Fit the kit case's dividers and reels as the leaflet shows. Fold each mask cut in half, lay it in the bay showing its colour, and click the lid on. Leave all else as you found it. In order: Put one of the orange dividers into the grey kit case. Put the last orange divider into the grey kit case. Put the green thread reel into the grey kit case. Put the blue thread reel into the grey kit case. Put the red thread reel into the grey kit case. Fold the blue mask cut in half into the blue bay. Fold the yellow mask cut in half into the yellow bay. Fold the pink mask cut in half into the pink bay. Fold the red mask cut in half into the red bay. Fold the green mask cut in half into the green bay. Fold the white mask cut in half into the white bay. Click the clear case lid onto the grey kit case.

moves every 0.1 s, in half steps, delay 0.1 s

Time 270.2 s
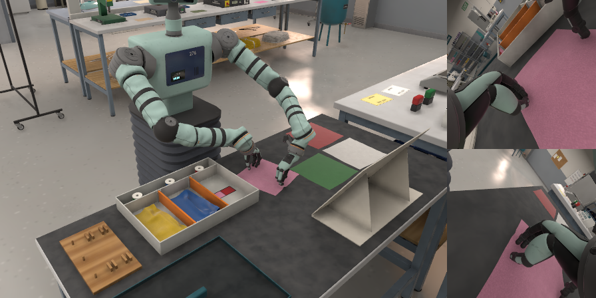C530 R529713578499600501567500575020t513523604i518555605m503557605e451647533 L558713551500600500567501574000t514463600i517452602m503448603e559648634

R498500500i500504500m501501501 Lt500495499i500505499m500504499
Rt499498500i500504500 Lt498516504i500490502m500494501
Rt499497500m500502501 Lt499517504i500489502m500491502
Ri500501500
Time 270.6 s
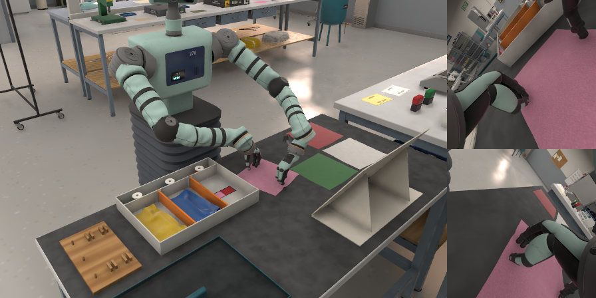C530 R529713578499600501567500575023t513522605i518559605m504557605e452647534 L558713551500600500567500574000t514463601i518453603m503451603e559648634

Ri500499500 Li500495501
Ri500498500m499502501 L498498500t500505500
Lt500504500
R498498500t500494500i500503500m499507501 Lt499506500i500497500m500497500
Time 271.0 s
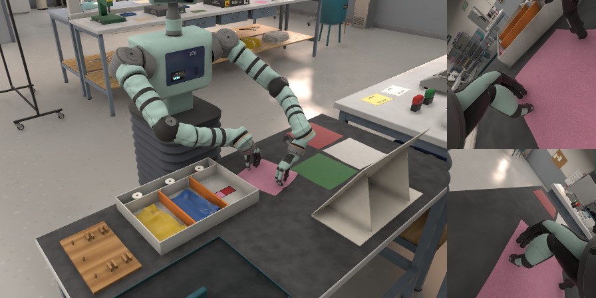C530 R530713578500600501567500575025t513520604i518559605m504557605e451647534 L558713551500600500567500574022t513477604i518443605m503443605e559648634

R498494500t500487500i500509500m499514501 L498494500t500509500i500490500m500490500
R498490500t500483500i500515500m500522500 L498488500t500513501i500483500m500483500
R498488500i500514500m500519499 L498486502t500515501i500482500m500483500
R496488500m501508499 L498488502t500511500i500489500m500490500
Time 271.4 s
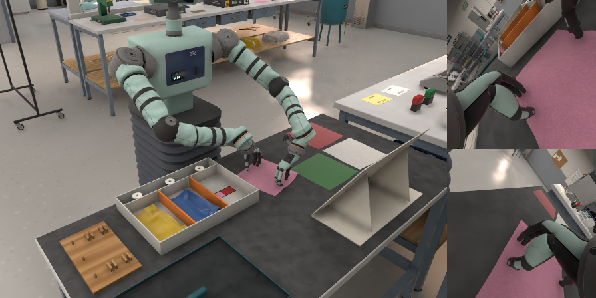C530 R530713578499600501567500575045t512510605i518566605m503569606e451646533 L558712551500600500567500574039t513486604i518435605m503434605e560647634

Rm500500499 L498492502500498500500i500496500
R496494500500498498500t501499500m500497500 L498494502
R496496498500496498500 L498496502500498500500
L498496502500496500500
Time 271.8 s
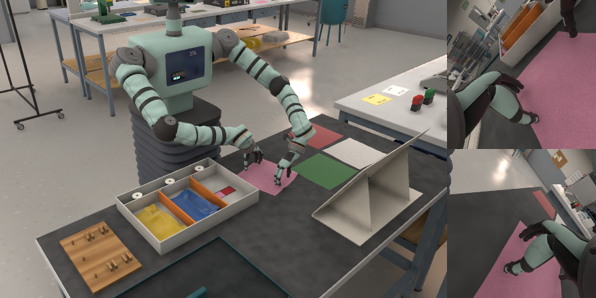C530 R529711578500600500566500575061t512503604i518575605m503577605e451646532 L558711551500600500567500575060t513496604i518424605m503424605e560647635

R496498498500498500500 L498496504
R496498498 L498496504500498500500
R496498498500496500500 L500496502500496498500
R494498498 L500498502
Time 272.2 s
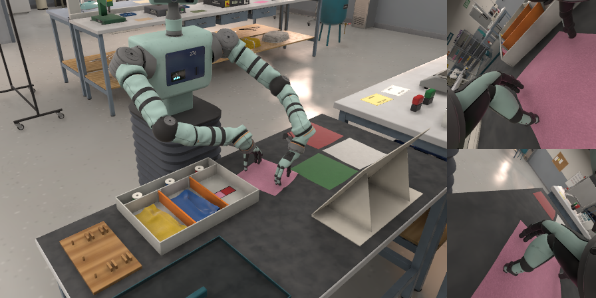C530 R529711577500600500565500576060t513503604i518575605m503576605e451646532 L558711552500600500565500576060t513497604i518424605m503424605e561647636

R496498498500498500500 L498498504500498500500
R496498500 L498498502500496500500
R496500500 L498500502
R496502500 L498502502500500500500
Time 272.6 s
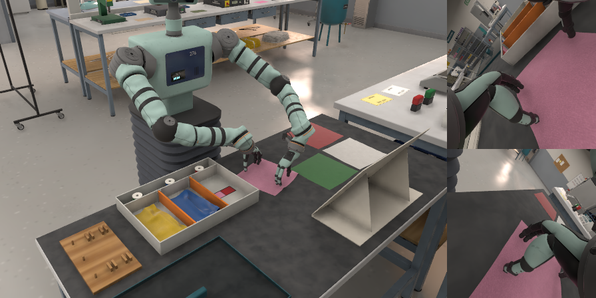C530 R529711577500600500563500578060t513503604i518575605m503576605e451646532 L559711552500600500563500578060t513497604i518424605m503424605e561647637

R498502500 L498502500
R498504500 L498502500
hold
hold
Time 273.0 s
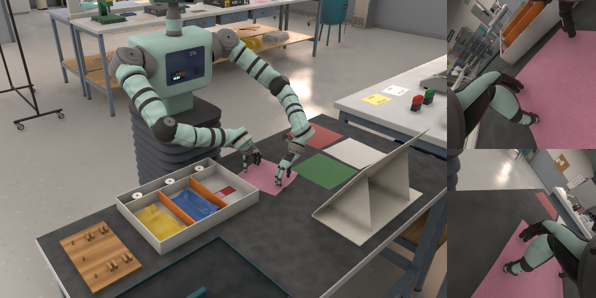C530 R528713577500600501563500577060t513503604i518575605m503576605e450647533 L559712552500600500563500578060t513497604i518424605m503424605e561648637

hold
R498498500 L496498502
R498500500 L496502500
R498502502 L498504500
R498502502 L498504500
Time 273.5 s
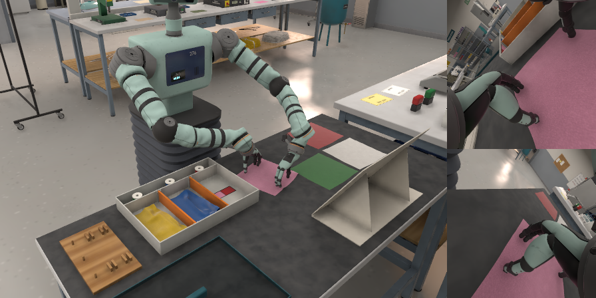C530 R529713577500600501563500577060t513503604i518575605m503576605e450647533 L559713552500600500563500578060t513497604i518424605m503425605e560648636

R496504500 L498506502
R496504500498498500500
Rt500501500
hold
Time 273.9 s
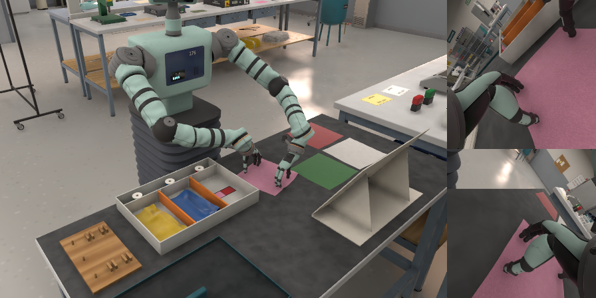C530 R528713577501600500563500578060t513503604i518575605m503576605e451647533 L559713552500600499563501578060t513497604i518424605m503425605e560648636

Rm501500501
R498502500m502500501
hold
Lm500499501
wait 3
Lt502492500i500507500m500508500
Rm501501501 Li500508500
hold
hold
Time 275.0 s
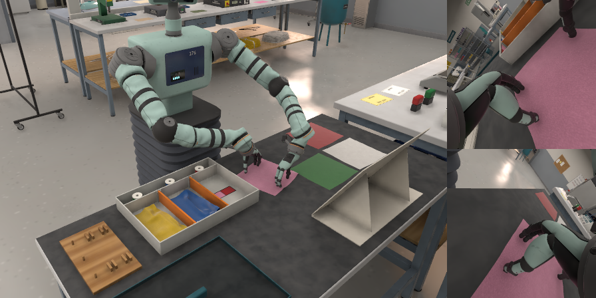C530 R529713577501600500563499578060t513503604i518575605m503575605e451647533 L559713552500600499563501578054t513494604i518429605m504427605e560648636

hold
R496502500500500502500
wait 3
Rt501508500i500492500m500492500
hold
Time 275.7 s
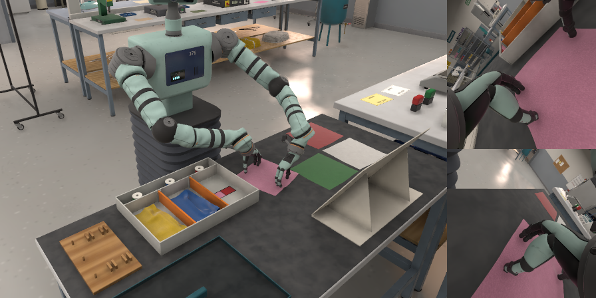C530 R529713576501600501563499578060t513503604i518575605m504576605e450647533 L559713552500600499563501578052t514493604i518429605m504429605e560648636

hold
hold
hold
hold
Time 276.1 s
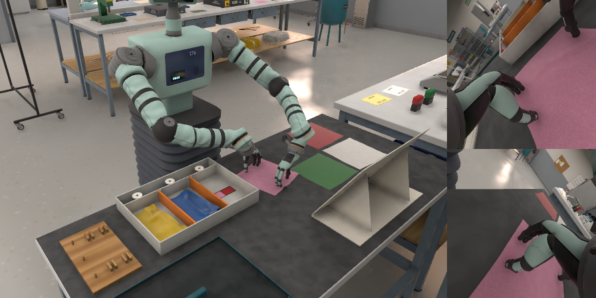C530 R529713577501600501563499578048t514509604i518567605m503573605e450647533 L559713552500600499563501578051t514493604i518430605m504429605e560648636

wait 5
Rt501512500i500490500m500488499
Rt502513500m500489500 Lm500503500
Ri500490500m500489500
Rm500490500
R500504504i500497500
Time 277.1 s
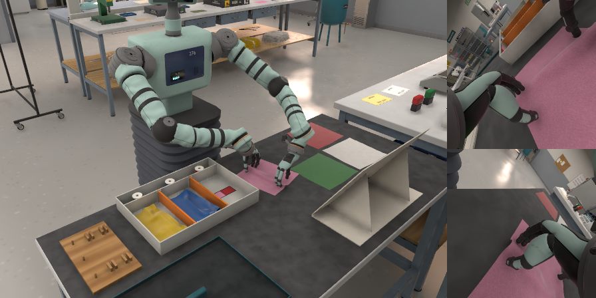C530 R528713576500600500563500578034t514513605i518557605m503563605e451647533 L559713552500600499563500578050t514492604i518430605m504430605e560648636

hold
hold
hold
hold
Lt501492500i500505500m500506500
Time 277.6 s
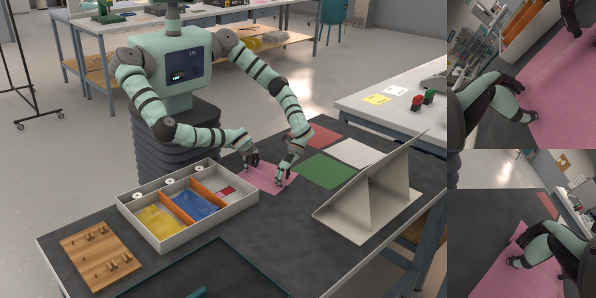C530 R528713576500600500563500578029t514514605i518556605m503556605e451647533 L559713552500600499563501578050t514492604i518430605m504430605e560648636

Lt501491500i500509500m500509500
hold
hold
hold
hold
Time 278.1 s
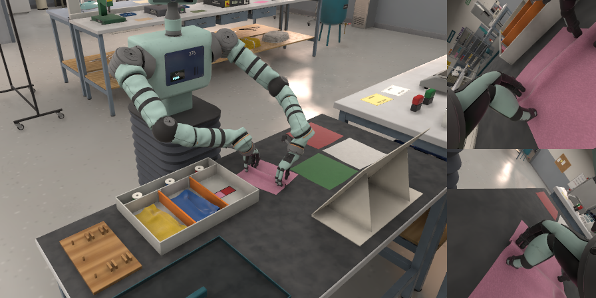C530 R528713576500600500563500578029t514514605i518556605m503556605e451647533 L558713552500600499563501578039t514487604i518434606m504437605e560648636

hold
hold
hold
L500504504
R500502504
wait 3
Lt501490500i500510500m500509500
hold
Li500511499
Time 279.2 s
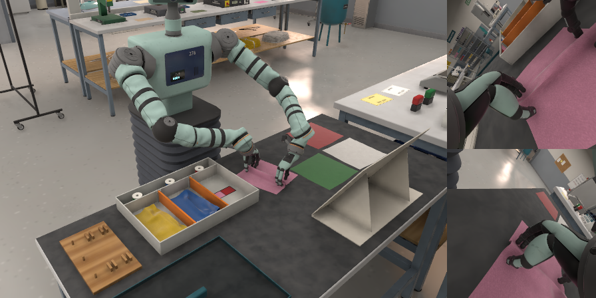C530 R528713576500600500563500578028t514515605i518556605m503556605e451647533 L558713551500600499563501578031t515481605i518437606m504440606e560648636

hold
Li500507499
hold
hold
hold
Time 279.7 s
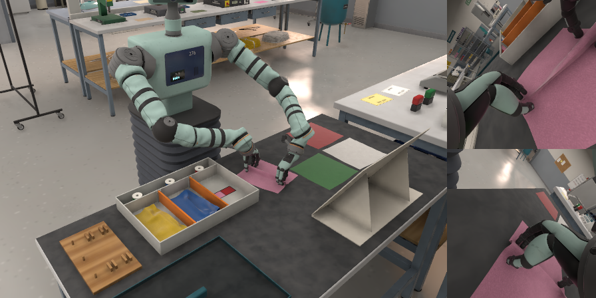C530 R528713576500600500563500578028t514515605i518556605m503556605e451647533 L558713551500600499563501578019t516475604i518442606m504446605e560648636

hold
Rt501515500i500493500m500493500
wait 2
R500504504
hold
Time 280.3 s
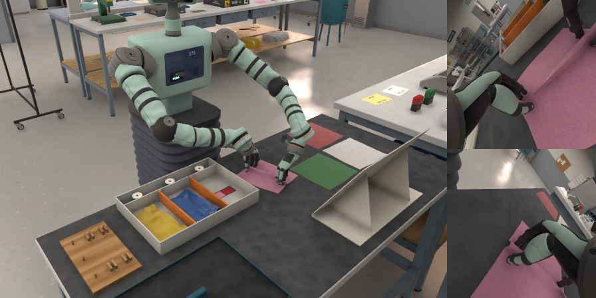C530 R528713576500600500563501578020t514517607i518549605m503549605e451647533 L558713551500600499563501578019t516475604i518442606m504446605e560648636

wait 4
Lt500493500i501507500m500508500
hold
hold
Li500509499
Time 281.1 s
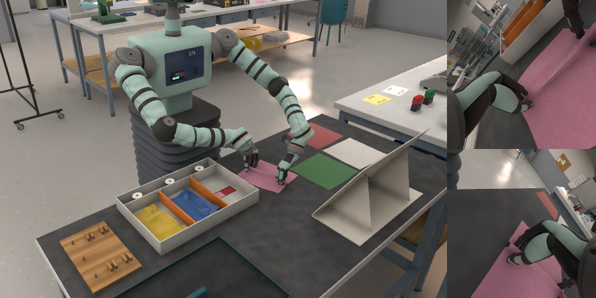C530 R528713576500600499563501578019t514518607i518549605m503549605e451647533 L558713551500600499563501578010t516470605i518446607m504449606e560648636

Li499508499
hold
hold
hold
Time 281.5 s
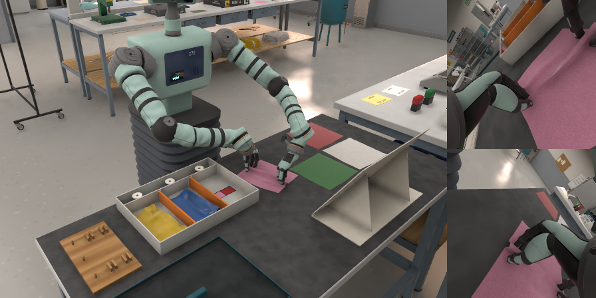C530 R528713576500600499563501578019t514518607i518549605m503549605e451647533 L558713551500600499563501578005t516469605i518454606m504450606e560648636

hold
R500502506
hold
hold
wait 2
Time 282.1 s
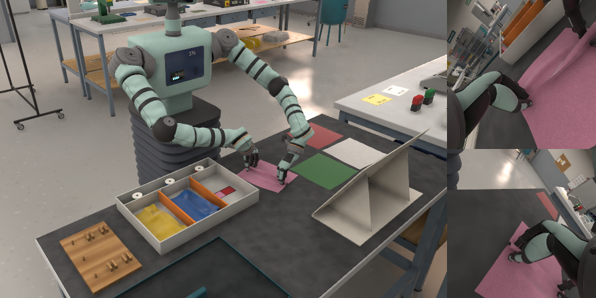C530 R528713576500600500563500578014t514523606i518549605m503549605e451647533 L558713551500600499563501578005t516469605i518455605m504450606e560648636

Rt499509498i500495500m500495500 Lt497496500i500505499m500502499
hold
Ri500494500m500495500 Lt497495500
R502500502i500494499m500495500 Lt498494499i500503499
Ri500494499m500495500 Li500502499
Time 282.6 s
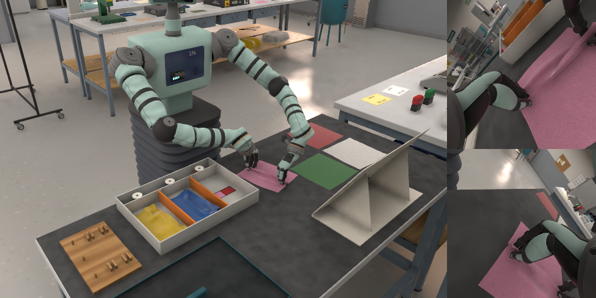C530 R528713576500600500563500578004t513528605i518544606m503544605e451647533 L558713552500600499563501578002t514467605i518455606m504450606e560648636

Rm500494499 Lt499491496i499508497m500504498
Rt500507498m500499499 Lt500484493i498513495m500507497
Rt501516495i499492497m501497498 Lt501480491i498516494m500508497
Rt502523492i498488495m501495497
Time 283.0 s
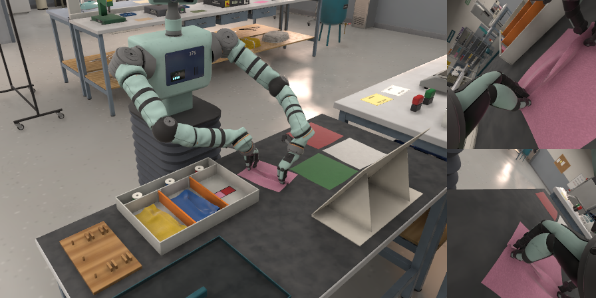C530 R528713576500600500563500578000t513528605i518541605m503540605e451647533 L558713552500600500563500578000t514466605i517455606m503453605e560648636

Rt502523491i498487494m501493496 Li499516493
hold
hold
hold
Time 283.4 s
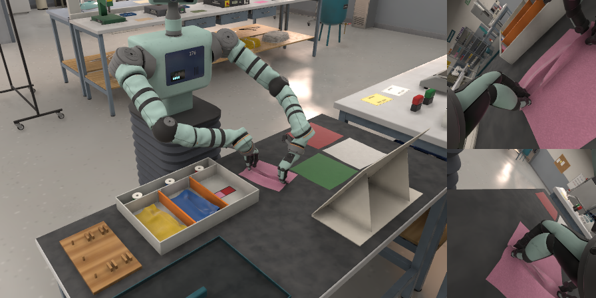C530 R528713576500600500563500578000t513530605i517541605m504541605e451647533 L559713552500600499563500578000t515465605i520455606m503457603e560648636

hold
hold
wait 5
R498492502 L496498504
R498486502 L496492504
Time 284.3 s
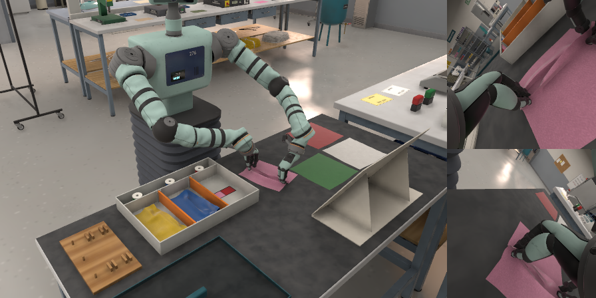C530 R528713576500600500563500578000t513530605i516541605m504541605e451647533 L559713552500600499563500578000t516465605i521455606m504457603e560648636

R498482500 L496484502
R496480500 L498480502
R496480502 L498480502
R498482502 L496480500
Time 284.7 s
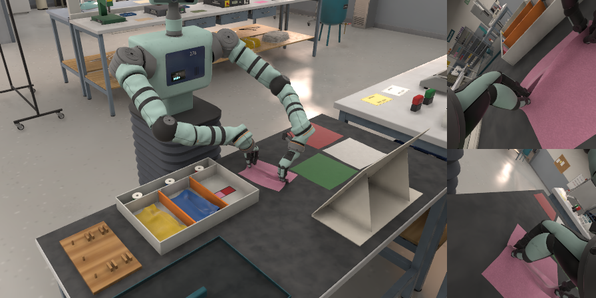C530 R528710576500600500563500578000t513530605i516541605m504541605e450645531 L559710552500600500563500578000t514463604i521455606m503456604e561647637

R498482500 L498482500
R496482500 L498482500
R496482500 L498482500
R498482502 L498482500
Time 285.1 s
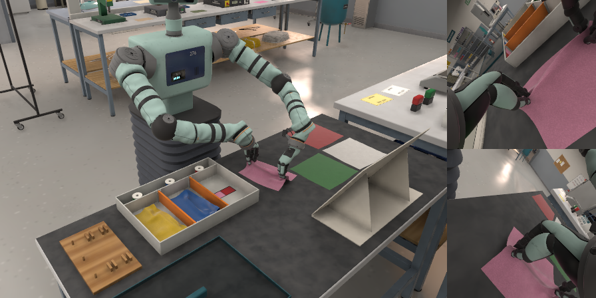C530 R528706576500600500563500578000t513530605i516541605m504541605e450643530 L559707552500600500563500578000t514463604i521455606m503456604e563645638

hold
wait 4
R498498500
hold
hold
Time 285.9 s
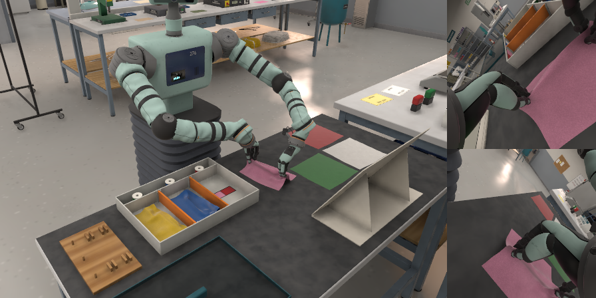C530 R529705576500600500563500578000t513530605i516541605m504541605e451642530 L559706552500600500563500578000t514463604i521455606m503456604e563645638

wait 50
R494488500500502500500 L494484500500502500500
R490476501500504500500 L490474499500504500500
R490472501500504500500 L488470497500504500500
R492474502500504500500 L488470495500504500500
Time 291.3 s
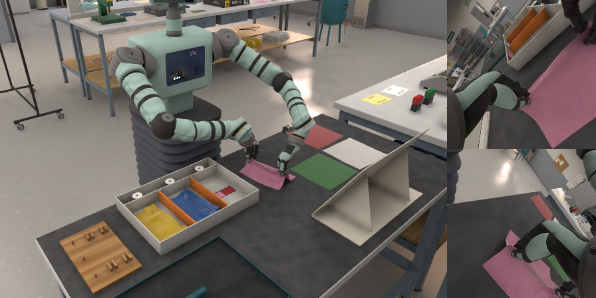C530 R528703576500600500564500577000t513530605i516541605m504541605e450641528 L558703552500600500564500577000t514463604i521455606m503456604e564643638

R492474502500504500500 L488470497500504500500
R490474501500504500500 L488472497500504500500
R488474501500504500500 L488474497500504500500
R488476499500504500500 L484474495500504500500
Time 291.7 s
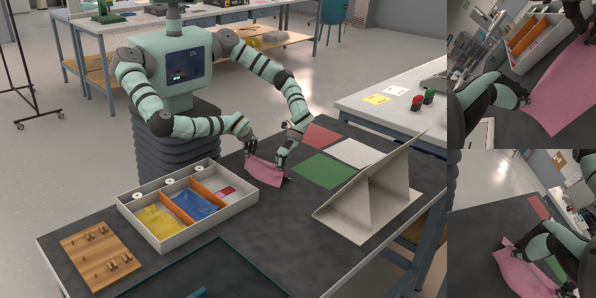C530 R526697577500600500566500575000t513530605i516541605m504541605e449638526 L556697551500600500566500575000t514463604i521455606m503456604e565641638

R486480497500506500500 L479476491500506500500
R482482497500506500500 L477480489500506500500
R480484495500504500500 L475484487500506500500
R480486495500504500500 L473486488500506500500
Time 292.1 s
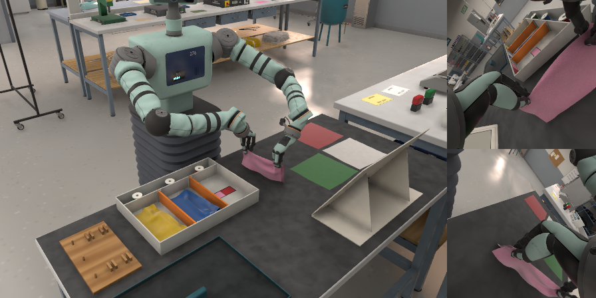C530 R524693576500600500569500572000t513530605i516541605m504541605e446635523 L552693549500600500569500572000t514463604i521455606m503456604e565639636

R480486493500506500500 L473486488500506500500
R480486493500506500500 L473486488500506500500
R480486493500506500500 L473486488500504500500
R480486495500506500500 L473484488500504500500
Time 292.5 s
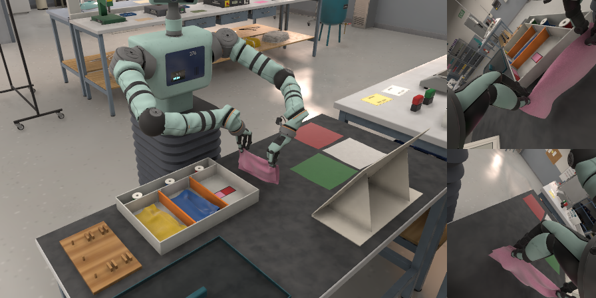C530 R520690574501600500572500569000t513530605i516541605m504541605e442634520 L546690546500600500573500569000t514463604i521455606m503456604e564638632

R480488495500506502500 L473486488500506500500
R480488493500506502500 L473486488500506500500
R480486493500504500500 L473484488500506500500
R482486495500504500500 L475486489500506500500
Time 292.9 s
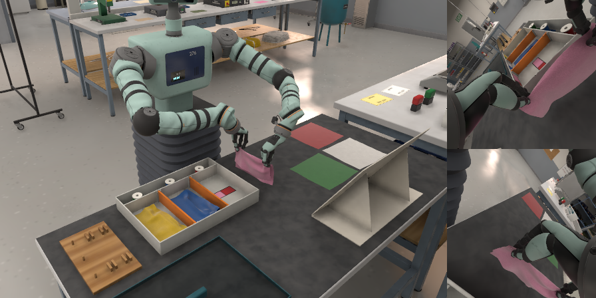C530 R516688572500600499575500566000t513530605i516541605m504541605e439632517 L541688542500600500575500566000t514463604i521455606m503456604e563637628

R488492499 L484492495
R494496500
hold
hold
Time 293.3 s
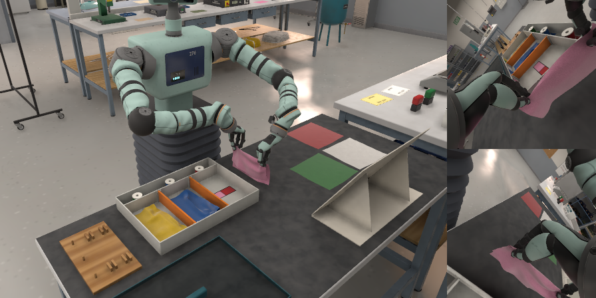C530 R513687571500600500577500564000t513530605i516541605m504541605e436631516 L537686541500600500577500564000t514463604i521455606m503456604e562637626

hold
hold
L498496500
hold
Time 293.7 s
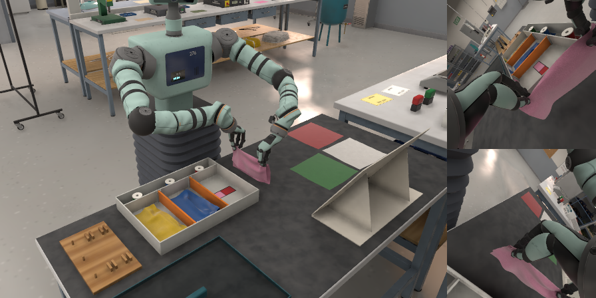C530 R513687571500600500577500564000t513530605i516541605m504541605e436631516 L537686541500600500577500564000t514463604i521455606m503456604e562637626

hold
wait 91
R485504491 L485504491
R473510480 L473510480
R467510478 L466510476
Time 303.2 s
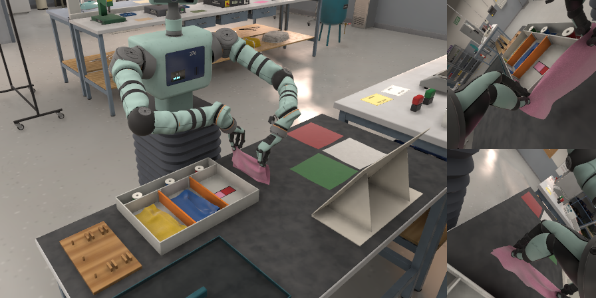C530 R512687570500600499577501564000t513530605i516541605m504541605e435631515 L536687540500600500577500564000t514463604i521455606m503456604e561637625

R466510476 L466510476
R468512476502502500500 L468510476
R471512478 L469510478
R471512480 L471510478
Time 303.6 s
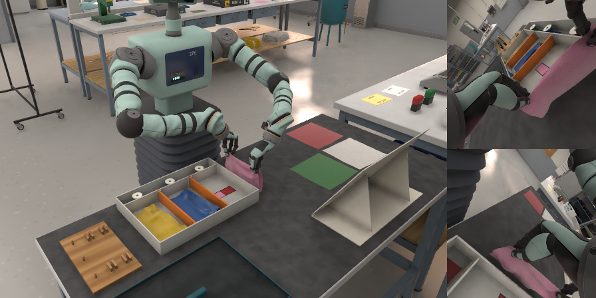C530 R505690565500600500577500564000t513530605i516541605m504541605e426632513 L530690534500600501577500564000t514463604i521455606m503456604e556639619

R471510480 L471510478
R469510480500500500500 L471510480
R471508480502500498500 L473508480500498498500
R473508480 L473508480502498496500
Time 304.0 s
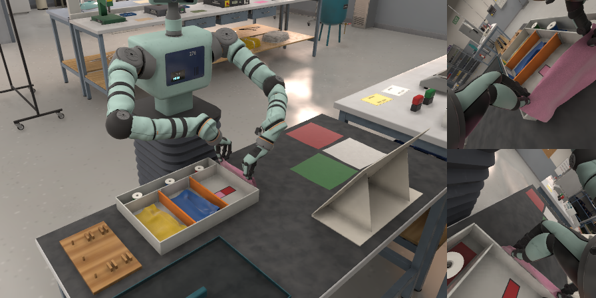C530 R499693559501600501577499564000t513530605i516541605m504541605e418632512 L523693529500600501577500564000t514463604i521455606m503456604e551640613

R473510482502500498500 L473508482502500496500
R475510483502500498500 L475506481
R475510483502500498500 L477508483500500498500
R477510485502500498500 L479510485502500496500
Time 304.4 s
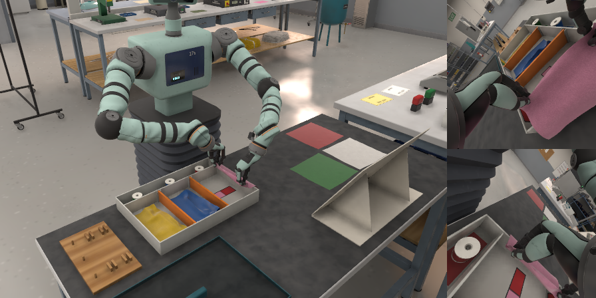C530 R493696555503600502577496564000t513530605i516541605m504541605e411632512 L517696524502600502577497564000t514463604i521455606m503456604e545640607

R479510487502500498500 L481508487502500496500
R483510489502500498500 L483508489502500498500
R483510489502500498500 L483510489502500498500
R485510491502500498500 L483510489502500496500
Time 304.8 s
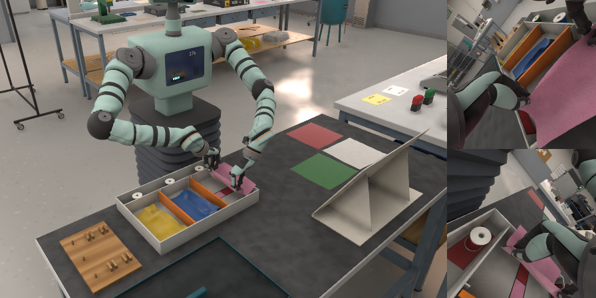C530 R489699551505600504577494564000t513530605i516541605m504541605e405632512 L513698520504600504577494564000t514463604i521455606m503456604e539639602

R486510493502500498500 L485508491
R490504497500500498500 L492504496
R498500500
hold
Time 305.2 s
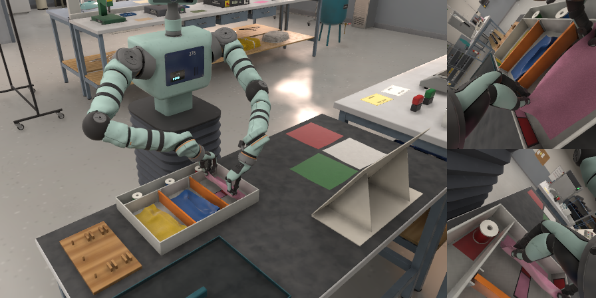C530 R486701549507600505577491564000t513530605i516541605m504541605e401633513 L510701518506600505577492564000t514463604i521455606m503456604e533639599

hold
hold
hold
R500496504 L500494504
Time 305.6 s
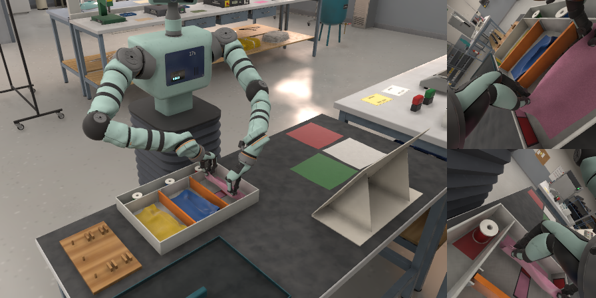C530 R486701548506600505577492564000t513530605i516541605m504541605e401633513 L510701518506600505576492564000t514463604i521455606m503456604e533639599

R500496506
L502496506
hold
hold
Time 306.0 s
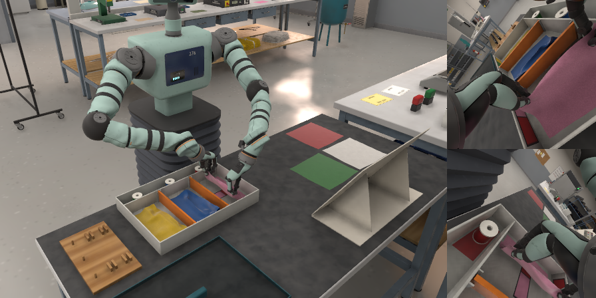C530 R486701549506600505577492564000t513530605i516541605m504541605e401633513 L510701518506600505576492564000t514463604i521455606m503456604e534639599

hold
hold
L500496502
hold
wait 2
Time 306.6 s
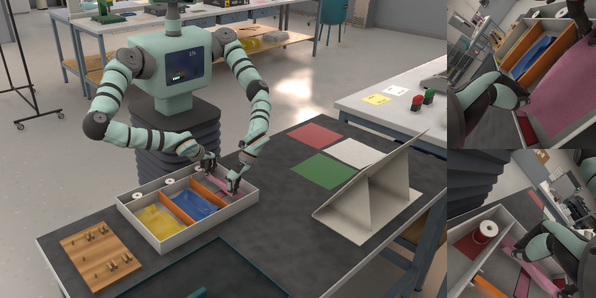C530 R486701549507600505577492564000t513530605i516541605m504541605e401633513 L510701518506600505576492564000t514463604i521455606m503456604e534639599

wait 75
R496502500 L496502500500500498500
R492506496 L490506497
R488506493502500500500 L488506495502500498500
R488506493502500498500 L488506495
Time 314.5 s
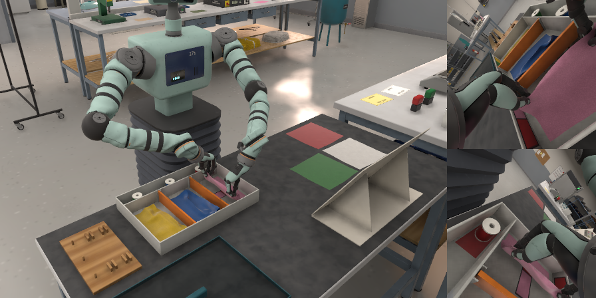C530 R485702548507600506577491564000t513530605i516541605m504541605e401634513 L509702517507600505576491564000t514463604i521455606m503456604e532639598

R490508495 L490508495
R490508495 L492508494500500498500e471486482
R492508496500500500500 L492508496e469486482
R494508496 L492506496e467490484
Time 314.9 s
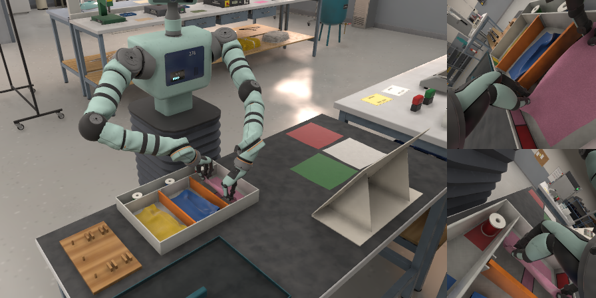C530 R483705546508600506577490564000t513530605i516541605m504541605e398634514 L507705515508599506576490564000t514463604i521455606m503456604e526638595

R492508496 L492508498e465494484
R492508496 L492506498500500500500e457492485
R494508498 L494504500e447486481
R494508498 L494506502e441484482
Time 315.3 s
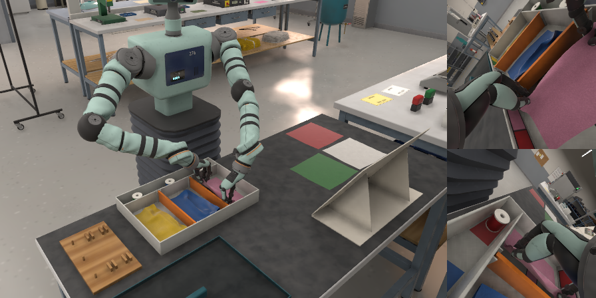C530 R481707544508599506576490564000t513530605i516541605m504541605e397635514 L505707513507600506576490564000t514463604i521455606m504458603e519636592

R494506498 L494506504e459490488
Lt501482492e484498497
Lm500500499
R500498500
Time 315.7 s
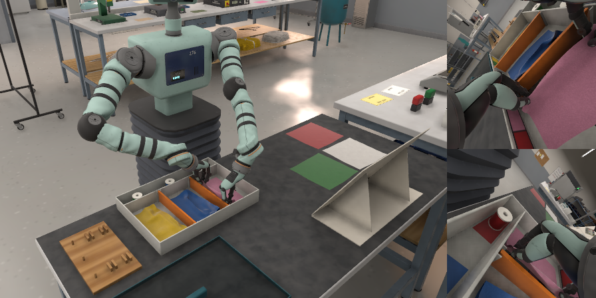C530 R480708544508600506576490564000t513530605i516541605m504541605e396636515 L505707513507600505576492564000t514463604i521455606m504459603e511633589

hold
hold
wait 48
L500500504e533514510
L503498510e565522520
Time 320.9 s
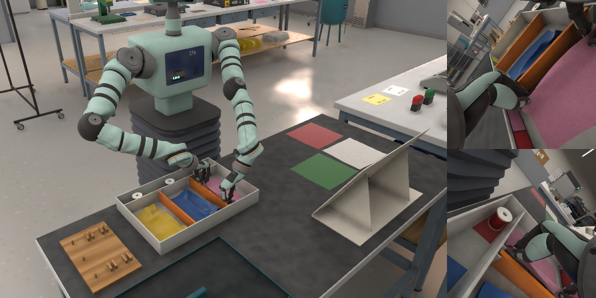C530 R481708544508600506576490564000t513530605i516541605m504541605e396636515 L505707513507600505576492564000t514463604i521455606m504459603e511633589

L505496514e555514519
L505494514e533502510
L503492512
hold
